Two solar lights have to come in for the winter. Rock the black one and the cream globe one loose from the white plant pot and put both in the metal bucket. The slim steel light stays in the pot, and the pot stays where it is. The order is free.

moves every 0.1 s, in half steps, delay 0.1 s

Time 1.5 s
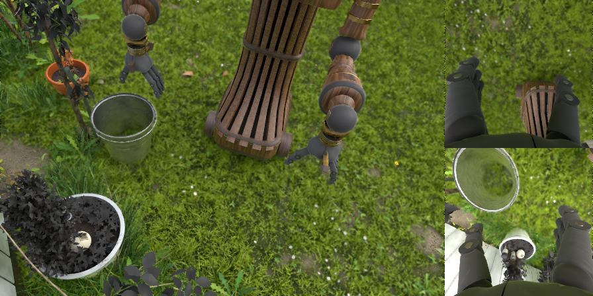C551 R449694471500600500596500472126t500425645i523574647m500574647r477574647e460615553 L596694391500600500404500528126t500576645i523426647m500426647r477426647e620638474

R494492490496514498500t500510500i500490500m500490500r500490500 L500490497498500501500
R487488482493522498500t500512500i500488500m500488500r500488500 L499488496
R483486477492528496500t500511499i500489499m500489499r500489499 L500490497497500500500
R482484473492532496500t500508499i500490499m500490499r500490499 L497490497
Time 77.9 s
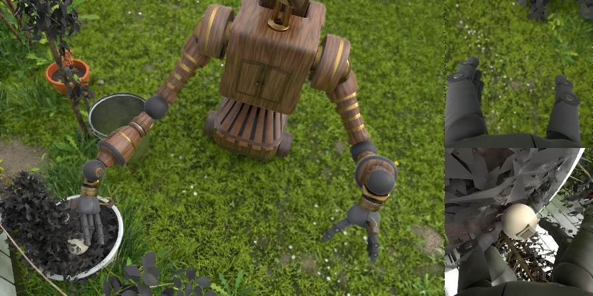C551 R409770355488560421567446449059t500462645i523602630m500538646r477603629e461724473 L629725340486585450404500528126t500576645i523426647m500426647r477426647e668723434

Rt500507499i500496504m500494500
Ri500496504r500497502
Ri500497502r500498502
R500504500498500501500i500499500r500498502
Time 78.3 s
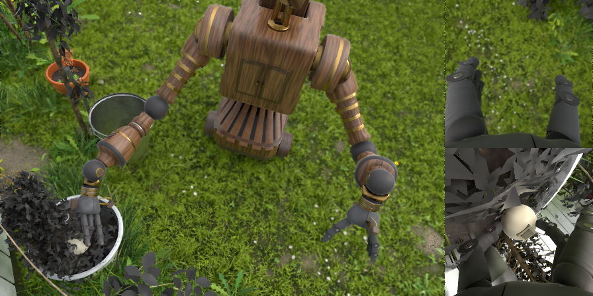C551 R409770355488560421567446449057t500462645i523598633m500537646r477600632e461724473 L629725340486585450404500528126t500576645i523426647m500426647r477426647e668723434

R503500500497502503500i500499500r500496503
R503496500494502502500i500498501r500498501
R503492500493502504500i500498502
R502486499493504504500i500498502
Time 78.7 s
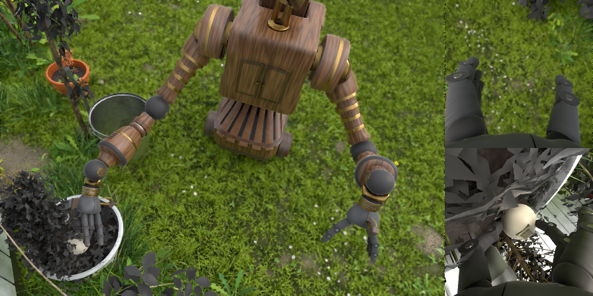C551 R409769355486558420568446450054t500463645i523595635m500535646r477594636e462726475 L629725340486585450404500528126t500576645i523426647m500426647r477426647e668723434

R502482499493506504500m500498500
R502480499494504505500t500507499r500504497
R503484497494504505500t500505499i500499501m500499500
R503486497i500496503r500502499
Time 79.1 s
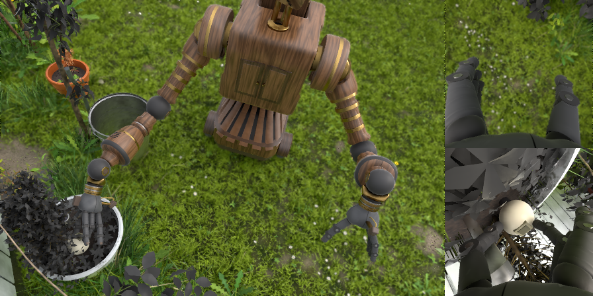C551 R409767355481554418567447449051t500463645i523594636m500531646r477595636e463729477 L629725340486585450404500528126t500576645i523426647m500426647r477426647e668723434

R503490497496500501500i500495503r500499501
Rr500497502
Ri500496502r500497502
Ri500495503m500501500
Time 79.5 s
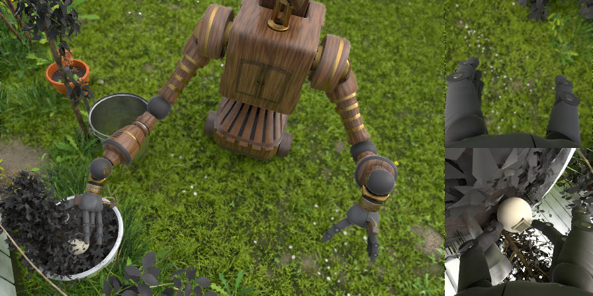C551 R410766355481553418568446449050t500463645i523589639m500530646r477592638e463729478 L629725340486585450404500528126t500576645i523426647m500426647r477426647e668723434

R500498497t500504499i500498502m500502500r500502498
R499500498t500501500i500505497m500505501r500507495
R500504500499498498500t500495500i500513491m500510501
R502508499499496496500t500492500m500512501r500513490
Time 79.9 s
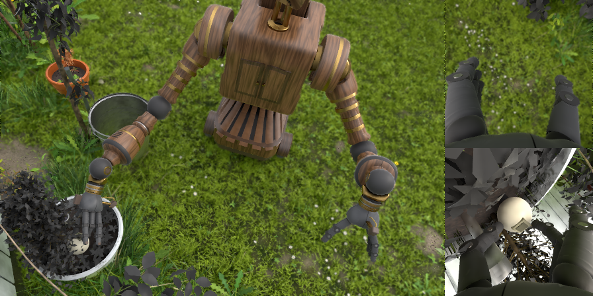C551 R409766355481553417568446450052t500463645i523589639m500532646r477592638e463729478 L629725340486585450404500528126t500576645i523426647m500426647r477426647e668722434

R500512497499494493500t500493500i500511492m500510500r500508493
R499512498498494491500t500491500i500506495m500512500r500504497
R499512498496494493500t500492500m500511500r500504496
R499514496498492494500t500492500m500511500r500503497
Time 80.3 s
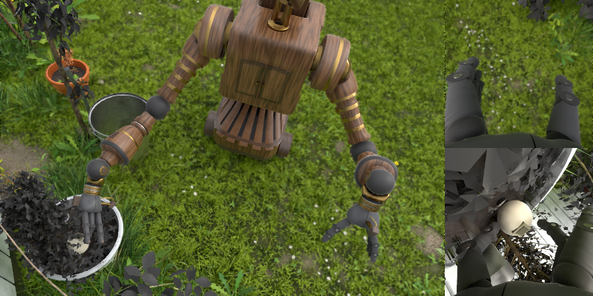C551 R409768355487553416567442453070t500455645i523602630m500543646r477600632e461727476 L629725340486585450404500528126t500576645i523426647m500426647r477426647e668723434

R499512496499494496500t500494500i500501499
Rm500507500
Rm500507500
hold
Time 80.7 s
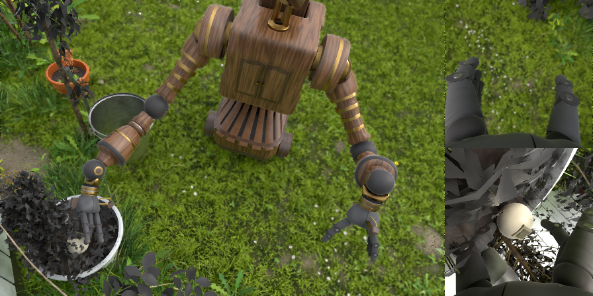C551 R409769354491553415567440456080t500449645i523602630m500547646r477602629e461725474 L629725340486585450404500528126t500576645i523426647m500426647r477426647e668723434

Rt500499500
R502510499t500500499
R502514496499496498500t500501499
R502516493499496496500
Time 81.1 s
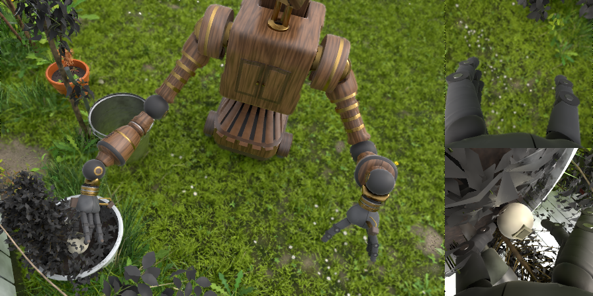C551 R409769354492552415567440457080t500450645i523601630m500547646r477602629e460724474 L629725340485585450404500528126t500576645i523426647m500426647r477426647e668723434

R504518492t500503500i500501499m500497500
R505520493t500506500i500498501m500490500r500495504
Ri500495504r500494505
Rt500503501i500494505m500495501
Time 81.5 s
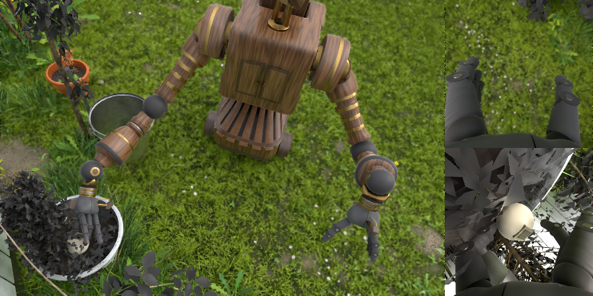C551 R409769353494552415566438458073t500452645i523599633m500543646r477603629e460722472 L629725340485585450404500528126t500576645i523426647m500426647r477426647e668722434

Rt500501501m500498501r500494505
Ri500499501m500502501r500494505
R504518502501498502500t500501500i500501499
R503512503507494499500i500502498m500504501r500496504
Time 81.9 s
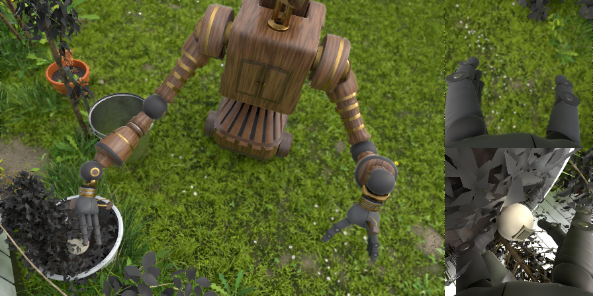C551 R409769353494553415566438457072t500451645i523596635m500541646r477599632e460722471 L629725340485585450404500528126t500576645i523426647m500426647r477426647e668723434

R503512503512492498500t500501500m500502500r500498502
R503516500513492500500t500499500i500500501m500499500r500501499
R504518499510494499500t500498500i500501500m500501500r500496503
Rt500497500m500503500r500495504
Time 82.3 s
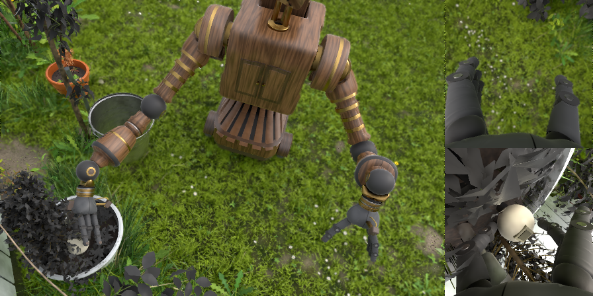C551 R409770353499558419567440456071t500452645i523595636m500540646r477601630e458718468 L629725340486585450404500528126t500576645i523426647m500426647r477426647e668723434

Rt500497500i500499501m500503500r500498501
Ri500501500r500493505
Ri500499501m500504500r500499501
R503514500t500502500i500507494m500499501r500502498
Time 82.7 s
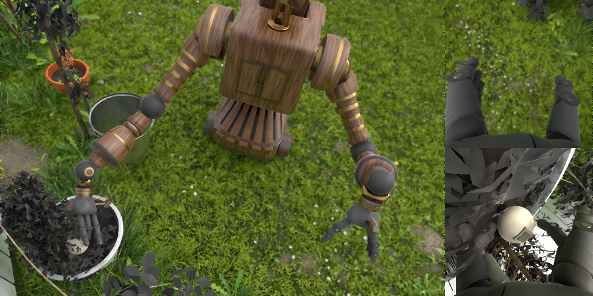C551 R409770353500558419567440456072t500450645i523596635m500539646r477600631e458718468 L629725340485585450404500528126t500576645i523426647m500426647r477426647e668723434

R503512500t500506500i500506495m500494501r500501499
R502510499t500508500i500504497m500491500r500499501
R502510499
Ri500498501
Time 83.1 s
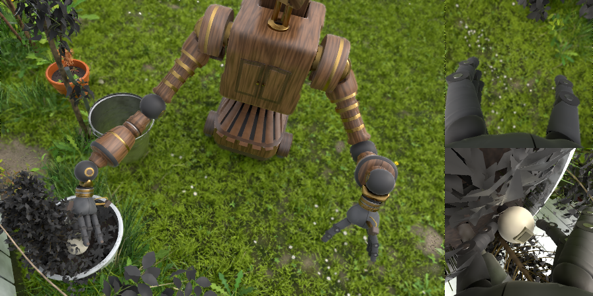C551 R409770353500559420567440456065t500453645i523600631m500535646r477599632e458718468 L629725340486585450404500528126t500576645i523426647m500426647r477426647e668723434

Rm500497500r500500499
Ri500498502
Ri500497502
hold
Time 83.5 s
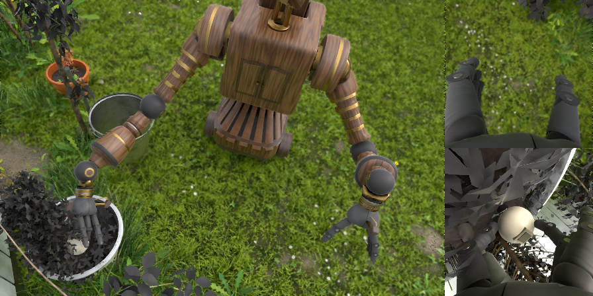C551 R409770353499560420567441455063t500454645i523599632m500534645r477596635e459718467 L629725340486585450404500528126t500576645i523426647m500426647r477426647e668723434

R500508503497500500500
R500506506494500500500
R499506508492500499500
R498506510490500498500
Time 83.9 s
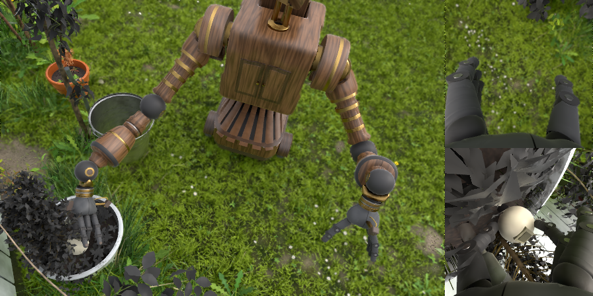C551 R409770354500557418566439457061t500455645i523595635m500534645r477595636e458719469 L629725340486585450404500528126t500576645i523426647m500426647r477426647e668723434

hold
R502502499501500502500
R503500497m500497500r500504497
R501498502496500501500t500506499m500492500
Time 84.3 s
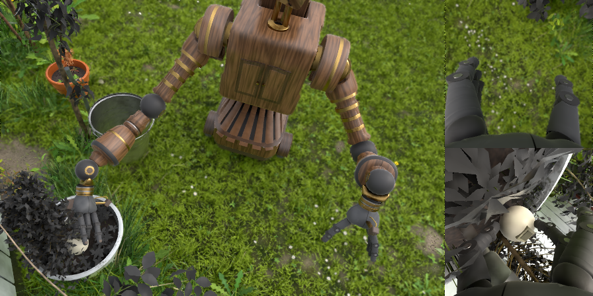C551 R409770354500557418566438457059t500456645i523595635m500533645r477595636e458720470 L629725340486585450404500528126t500576645i523426647m500426647r477426647e668723434

R501494504m500493500
R500492500498500501500t500507499
R499494498501500502500t500508499m500494499
hold
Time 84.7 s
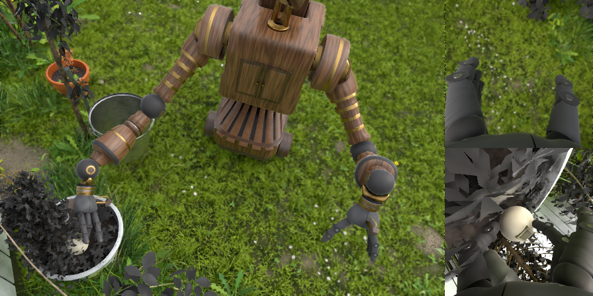C551 R409769354500556417566438458056t500457645i523595635m500530646r477598633e458721471 L629725340486585450404500528126t500576645i523426647m500426647r477426647e668723434

Ri500500501
Ri500499501
Rr500499500
Ri500499501
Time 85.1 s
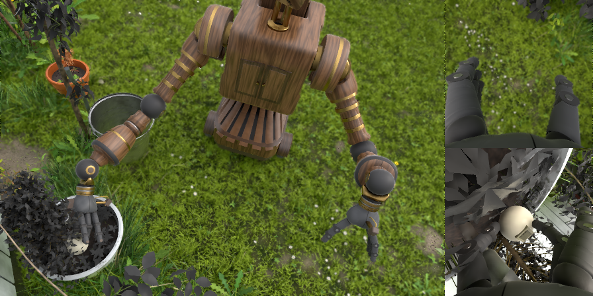C551 R409769354500556417566438458055t500457645i523595635m500530646r477598633e458721471 L629725340486585450404500528126t500576645i523426647m500426647r477426647e668723434

Ri500499501
R500498500498500501500r500496503
R503502503497500503500i500501499
R504506505497500505500i500501499
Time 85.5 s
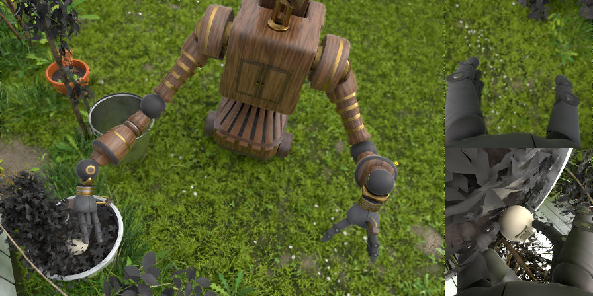C551 R409769354499556417567438458055t500457645i523594636m500530646r477596635e458721472 L629725340486585450404500528126t500576645i523426647m500426647r477426647e668722434

R508508506495500507500
R508508506494500508500i500499501m500494499
R508508506494500505500
hold
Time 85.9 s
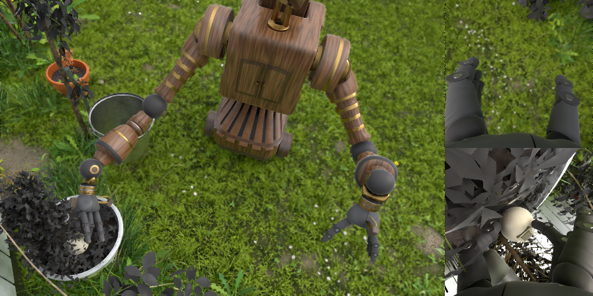C551 R410769355496552415570440460052t500460645i523595635m500529645r477593637e460725475 L629725340486585450404500528126t500576645i523426647m500426647r477426647e668723434

R503506503498500501500i500501499
hold
hold
R501500502i500499500
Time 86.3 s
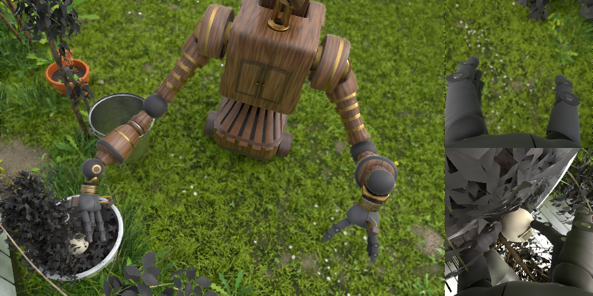C551 R410770356496552414570440461050t500461645i523595635m500528645r477593637e460725476 L629725340486585450404500528126t500576645i523426647m500426647r477426647e668723434

R500498500i500498501
R499492498t500507500i500497502m500494500r500499501
R499488498
Ri500498502
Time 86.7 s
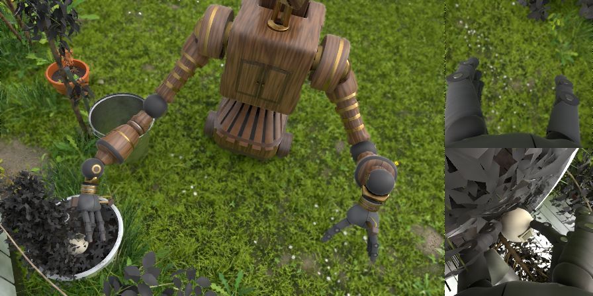C551 R410769355496552415570440461047t500461645i523593636m500526645r477593637e460725476 L629725340486585450404500528126t500576645i523426647m500426647r477426647e668723434

Ri500498502
Ri500497502r500499501
Rr500498501
Rt500505500i500499501m500499500
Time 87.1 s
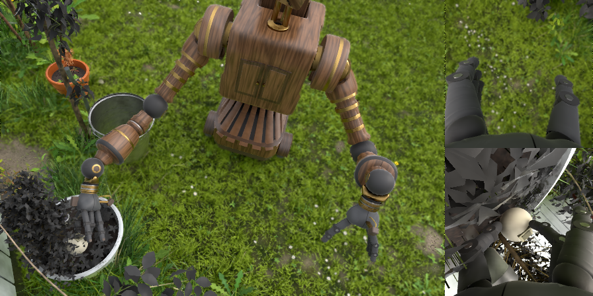C551 R410769356496552415570440461047t500461645i523591639m500526646r477590639e460725476 L629725340486585450404500528126t500576645i523426647m500426647r477426647e668723434

Rt500504500i500499500m500501500r500501499
Rt500503499i500501499r500501499
Ri500504497r500502498
Rt500504499i500504497m500499500
Rt500506499i500501500m500497499r500499500
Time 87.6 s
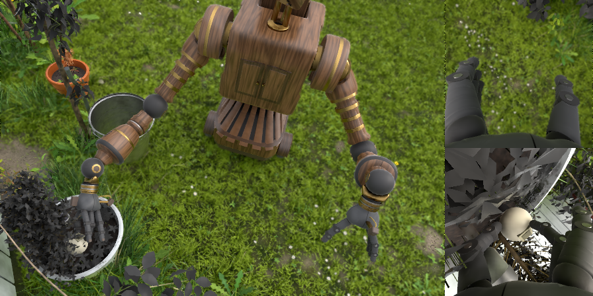C551 R410769355496552415570440461048t500460645i523593637m500526646r477592637e459725476 L629725340486585450404500528126t500576645i523426647m500426647r477426647e668723434

Rt500507499i500496502m500496499r500496503
Ri500495503
Ri500498501r500496503
Ri500496502r500495503
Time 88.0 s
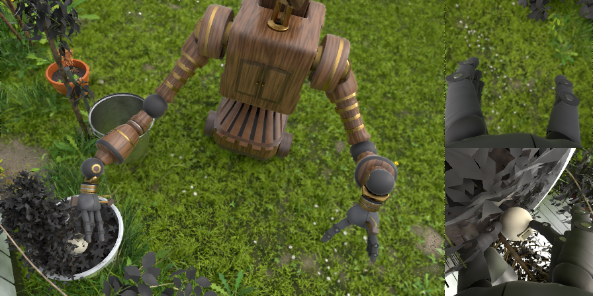C551 R410769355496552414570440461048t500460645i523589639m500525645r477588640e459725476 L629725340486585450404500528126t500576645i523426647m500426647r477426647e668723434

Ri500496502
hold
Ri500497502r500498501
hold
hold
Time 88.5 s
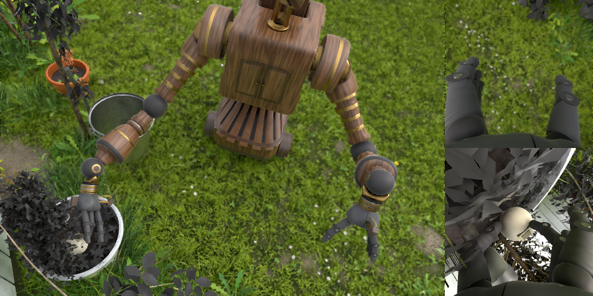C551 R410769355496552414570440461048t500460645i523584642m500525645r477585642e459725476 L629725340486585450404500528126t500576645i523426647m500426647r477426647e668723434

R500498500t500505500m500497500r500499501
R500502500500500500500t500502500m500499500r500499500
R499504498503504500500t500499500i500501499m500501500r500501500
R499504496504510502500r500501500
R501504492504514505500t500498500m500502500
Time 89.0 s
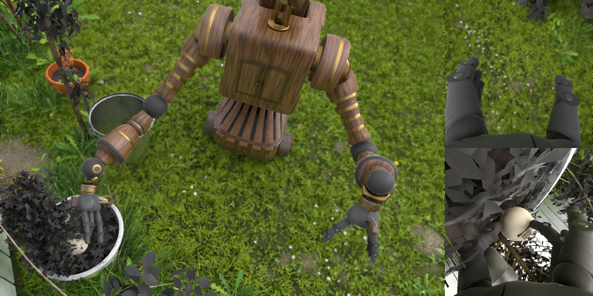C551 R410769355493553416569441457050t500460645i523584642m500527645r477586642e460726476 L629725340486585450404500528126t500576645i523426647m500426647r477426647e668723434

R498504488507516505500t500499500m500499500r500499500
R497506487507516505500t500495500i500501499m500505500r500500499
R495506488507518505500t500489500i500509495m500516501r500509494
R495508488507516505500t500489500i500513492m500518501r500513491
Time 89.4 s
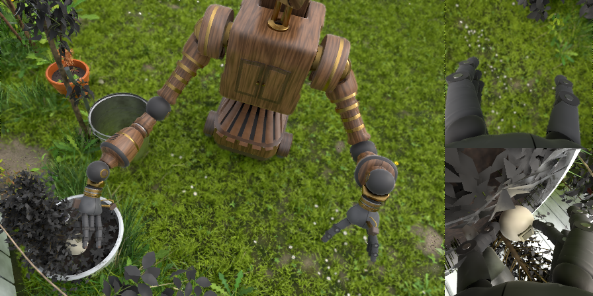C551 R409769352480557420565447446066t500452645i523589639m500536646r477589639e464726473 L629725340486585450404500528126t500576645i523426647m500426647r477426647e668723434

R496508493505512503500t500490500i500514491m500517501r500512492
R500506497t500493499i500505496m500516500r500509493
Ri500504497m500516500r500506495
R503506497501502502500i500503498m500517500r500504496
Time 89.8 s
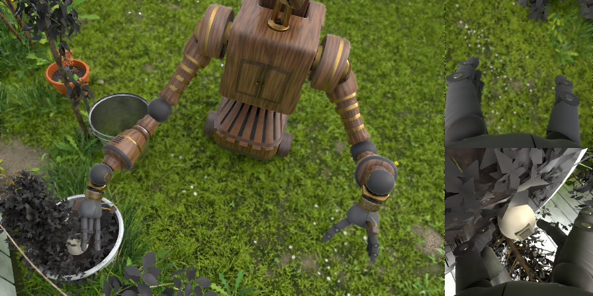C551 R408769352476558422563448442077t500445645i523598633m500539646r477600631e465726472 L629725340486585450404500528126t500576645i523426647m500426647r477426647e668723434

Rt500499499i500506495m500517500
R505506496500500500500t500501499i500505495m500518500
Rt500502500i500505495m500518500r500501499
R505506496t500502500m500519500r500501500
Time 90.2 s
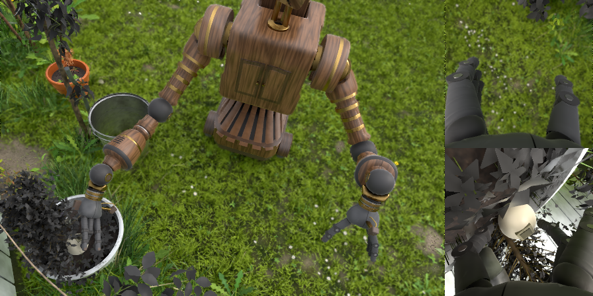C551 R408769352475558422563448442076t500446644i523604628m500540646r477602629e465726472 L629725340486585450404500528126t500576645i523426647m500426647r477426647e668723434

Rt500502500i500501500m500520500
Rt500502501i500498502m500521500
Rt500502500
R505508496502498499500i500499500m500521499
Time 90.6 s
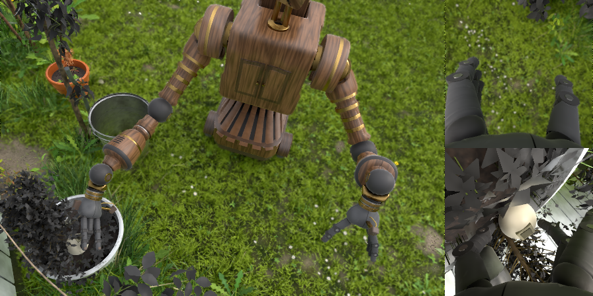C551 R408769352475558422563448442075t500449645i523602629m500541647r477603629e465726472 L629725340486585450404500528126t500576645i523426647m500426647r477426647e668723434

R503512497t500501500i500501500m500522499
R503514497502498499500i500503498
R502516499503498497500t500506500i500501499m500510500
Rt500513500m500503500
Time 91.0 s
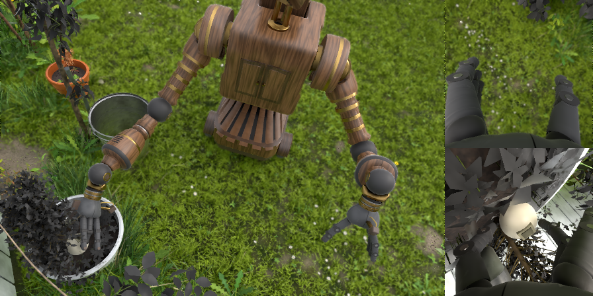C551 R408769353477559422563448442073t500452645i523603629m500542647r477603629e464725471 L629725340486585450404500528126t500576645i523426647m500426647r477426647e668722434

Rt500513500m500501500
Rt500506500m500499500
Rt500502500i500499500m500491499r500499501
Ri500499501r500498502
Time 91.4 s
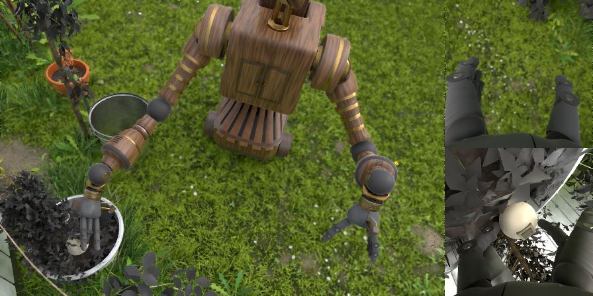C551 R408769352477559423563448442064t500457645i523600631m500539646r477602630e464725471 L629725340486585450404500528126t500576645i523426647m500426647r477426647e668723434

Ri500498502r500497503
R501516502500498500500t500504500m500496501
hold
hold
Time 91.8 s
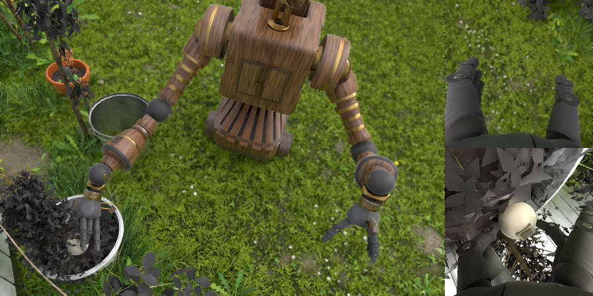C551 R408769352477559422563448442063t500457645i523600632m500538646r477600632e464725471 L629725340485585450404500528126t500576645i523426647m500426647r477426647e668723434

R501510504496500501500
R502504509490500503500i500499501m500496500r500498501
R502504512488500502500
R503504513488500502500
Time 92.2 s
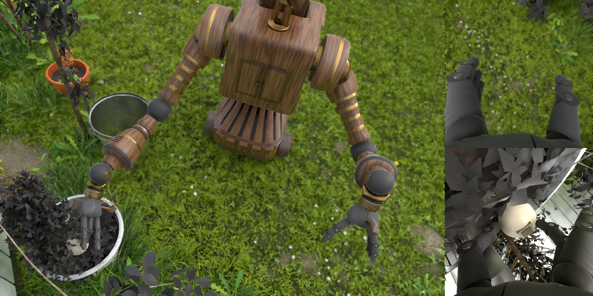C551 R408768353476554419564446445060t500458645i523599632m500536646r477598633e464727474 L629725340486585450404500528126t500576645i523426647m500426647r477426647e668723434

R503502510491500502500i500499501r500497502
R502500509493500501500t500507499m500493499
R502500509494500502500t500507499m500493499
R502500506496500501500t500507499m500493499
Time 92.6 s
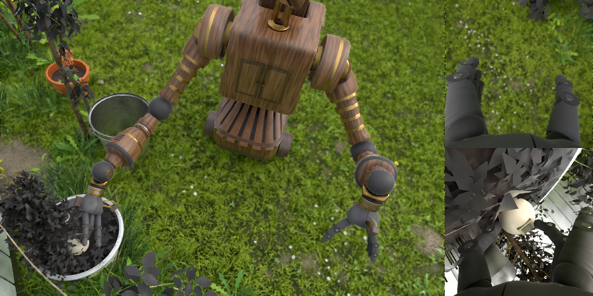C551 R408768355476550417565444448053t500462645i523599633m500533646r477596634e464730478 L629725340486585450404500528126t500576645i523426647m500426647r477426647e668723434

R501500504t500507499m500493499r500499501
Rt500506499i500499501r500498502
Rr500497502
Ri500498502m500493499r500496503
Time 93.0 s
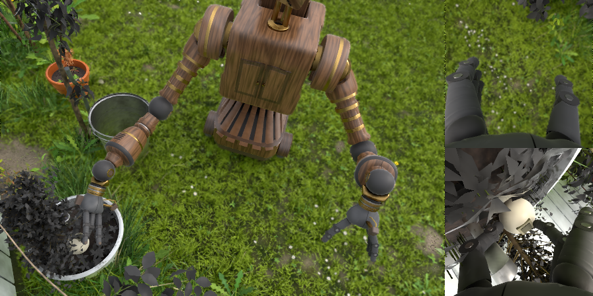C551 R408768355476549416565444448051t500464645i523598633m500532646r477594636e464730478 L629725340486585450404500528126t500576645i523426647m500426647r477426647e668723434

Rt500504500m500495500
R504496505501498502500t500501500i500499500m500498500r500501500
R506490510504498502500t500499500i500502499m500501500r500502498
R508484519508496504500t500498500m500502500
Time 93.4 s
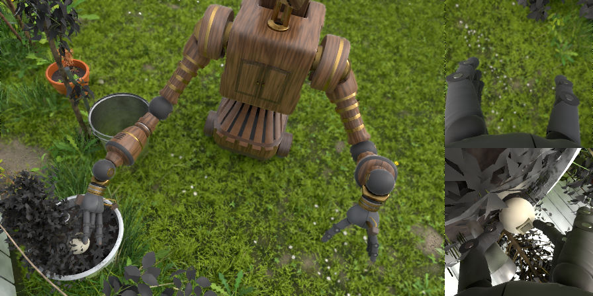C551 R410766357476551417566446448050t500464645i523597634m500532646r477594636e464731480 L629725340486585450404500528126t500576645i523426647m500426647r477426647e668723434

R509476526514492504500t500499500i500500501m500501500r500501499
R508468535517490504500t500498500i500500501m500502500
R506464542521488506500t500496500i500501500m500504500
R505462543524488506500t500491500i500503498m500509500r500503498
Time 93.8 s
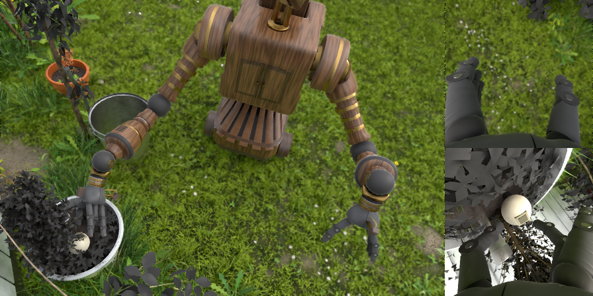C551 R411760365480561424573457447055t500462645i523598634m500535646r477595635e461732486 L629725340486585450404500528126t500576645i523426647m500426647r477426647e668723434

R502462543522488505500t500494500i500504497m500505500r500504497
R502470533517490504500t500490500i500503497m500507501r500505496
R501480520513492502500t500491499i500503497m500505500r500504496
R499490511m500504500r500504497
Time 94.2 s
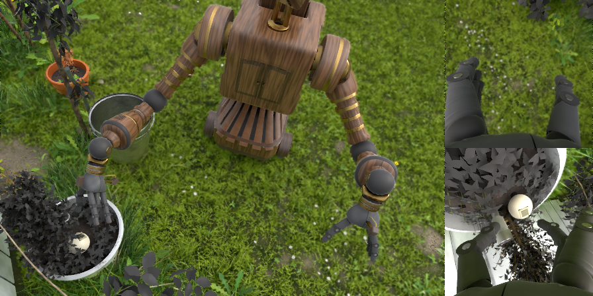C551 R412755371483569430577465447071t500454645i523599632m500543647r477600632e457730489 L629725340486585450404500528126t500576645i523426647m500426647r477426647e668723434

Ri500504496
R500500500500500500500t500498500i500504496
Rt500506501i500503497m500492500r500499501
Rt500509501i500502499m500489500r500497503
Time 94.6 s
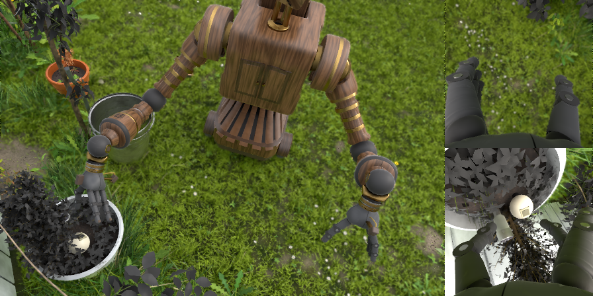C551 R412754372483570430577465447073t500453645i523599633m500543647r477602630e456730489 L629725340486585450404500528126t500576645i523426647m500426647r477426647e668723434

Rt500503502i500498501m500495501r500494505
Rt500489503i500494504m500508502r500489508
Rt500474502i500485510m500526502r500481512
Rt500472500i500479512m500530500r500478512
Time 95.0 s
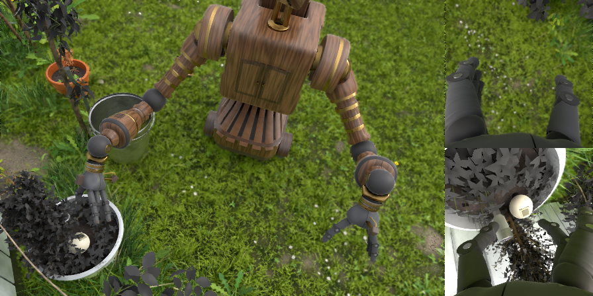C551 R412754372483570430577465447096t500442648i523590639m500556650r477588640e456730489 L629725340486585450404500528126t500576645i523426647m500426647r477426647e668723434

Ri500481510m500521498
Rt500486497m500512498r500490505
Rt500490496m500505498r500496502
Rt500492496
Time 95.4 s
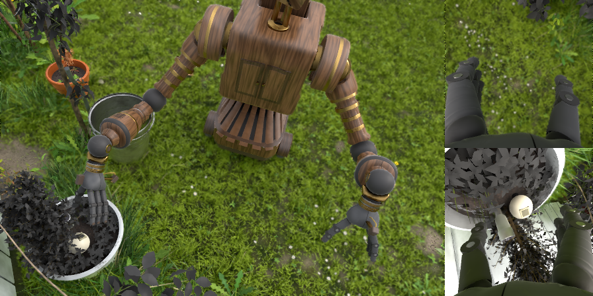C551 R412754372483570430577465446126t500429647i523575646m500573647r477575646e457730489 L629725340486585450404500528126t500576645i523426647m500426647r477426647e668723434

Rt500491495
Rt500492496
Rt500497498i500498500r500498500
R499502496501500502500t500505502i500497501m500498501r500497501
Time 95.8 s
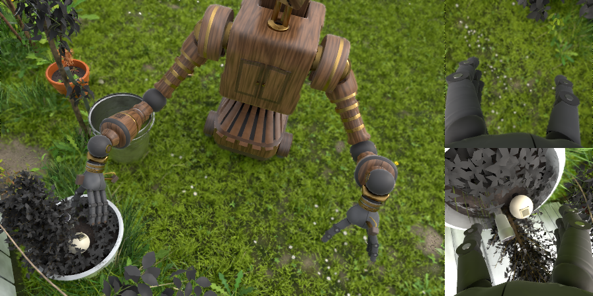C551 R412754372483570430577465446126t500423644i523574647m500573647r477574647e457730489 L629725340486585450404500528126t500576645i523426647m500426647r477426647e668723434

R501504492504502502500t500511504i500495502m500495502r500495502
R504506486506504500500t500520506i500491503m500490503r500491503
R504508486504506499500t500521505i500491503m500490503r500491503
R504508486504506499500t500523504i500489503m500489503r500489503
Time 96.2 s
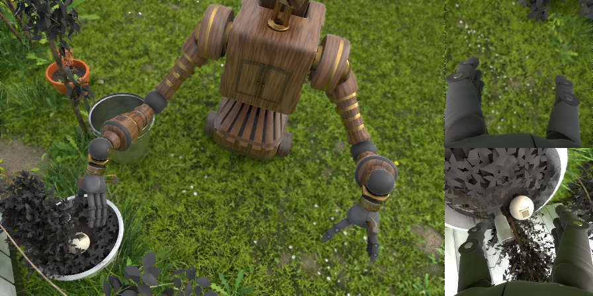C551 R413755369480572434575467442109t500438649i523566649m500565649r477566649e459730485 L629725340486585450404500528126t500576645i523426647m500426647r477426647e668723434

R504506486506506500500t500516502m500492501r500492501
R503510485504504499500t500512501i500494501m500494501r500494501
R501514483502502496500t500506500i500496500m500496500r500496500
R503516485502502496500t500507498i500495499m500496499r500496499
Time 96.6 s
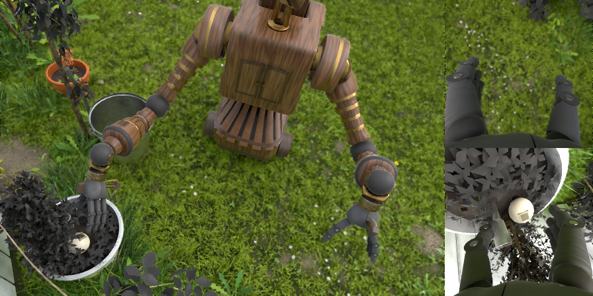C551 R413758366479575437572468439085t500454651i523558651m500557651r477558651e461729479 L629725340486585450404500528126t500576645i523426647m500426647r477426647e668723434

R504516483502502496500i500496499m500496499r500496499
R504514483502502496500t500510497i500493499m500492499r500492499
R502514487500502494500t500511496i500492498m500491498r500491498
R501514486500502494500t500510496i500491498m500491498r500491498
